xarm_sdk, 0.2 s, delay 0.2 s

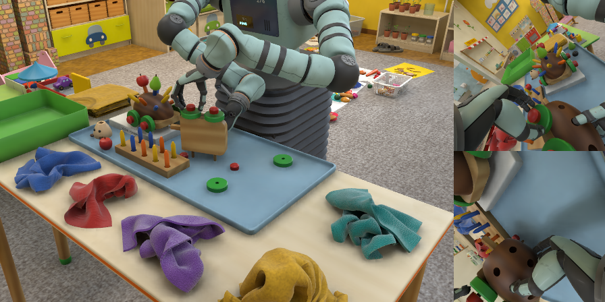R 471 134 81, 97 15 21, 20 4 -98, 34, tips 14 6 104, 14 68 105, 5 38 53. L 528 122 157, -3 -4 -100, -43 90 -2, 35, tips 12 -16 105, 20 -64 106, 5 -63 105. Base. Camera 1280 909 609, -66 -58 -47, -66 75 -1
right.set_servo_cartesian([470.6, 134.4, 81.0, -78.1, 0.7, -81.2])
right.set_gripper_position(356)
right.move_thumb(13.5, 6.4, 104.3)
right.move_index(13.6, 67.7, 104.7)
right.move_middle(5.2, 37.7, 52.9)
left.set_servo_cartesian([527.8, 122.4, 157.5, -178.9, -2.3, -154.6])
left.set_gripper_position(372)
left.move_thumb(12.4, -15.6, 104.6)
left.move_index(20.4, -63.6, 105.5)
left.move_middle(5.4, -63.3, 105.5)
base.move(0.0, 0.0, 0.0)

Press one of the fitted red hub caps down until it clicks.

right.set_servo_cartesian([470.6, 134.5, 81.6, -77.9, 0.7, -81.1])
right.set_gripper_position(201)
right.move_thumb(14.9, 36.3, 98.3)
right.move_index(14.8, 43.9, 100.7)
left.set_servo_cartesian([527.8, 122.2, 185.3, -178.9, -2.3, -154.6])
left.set_gripper_position(371)
left.move_thumb(12.6, -15.3, 104.6)
left.move_index(20.4, -63.8, 105.5)
left.move_middle(5.3, -63.6, 105.4)
base.move(0.0, 0.2, 0.0)
